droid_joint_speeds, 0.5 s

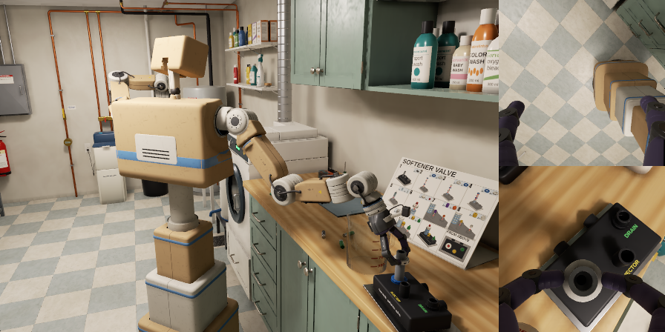R joints -11 38 111 72 -4 -78 90, -126 -856 116, -12 -53 -84, -98 21 0, 36, tips 0 -26 130, 0 27 131. L joints 132 48 -122 106 -84 26 -129, 365 367 276, 0 0 -100, 0 -100 0, 126, tips 0 75 146, 0 -74 147. Torso joints 618. Base. Camera -1129 -924 642, 85 46 -26, 47 -88 -2

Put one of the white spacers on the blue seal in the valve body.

[-0.01, -0.07, -0.03, -0.22, -0.06, 0.28, 0.08, 0.84, 0.000, 0.000, 0.000, 0.000, 0.000, 0.000, 0.00, 0.00, 0.00, 0.00, 0.00, 0.00, 0.00, 0.00, 0.000, 0.000, 0.000, 0.000, 0.000, 0.000, -0.001, 0.000, 0.000, 0.000]
